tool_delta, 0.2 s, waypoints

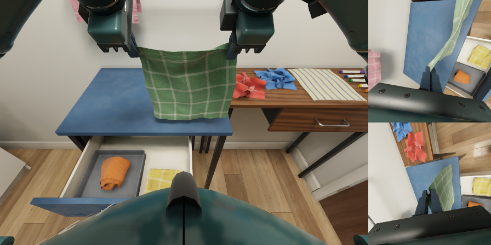R 107 148 349, 1 84 53, 0 53 -85, 8. L -115 146 350, 1 84 54, 1 54 -84, 2. Base. Head 0 48. Camera 590, 0 74 67, 100 0 0

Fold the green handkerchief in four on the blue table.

R500501501500500500497 L500500500500500500499 B500500500 E500500
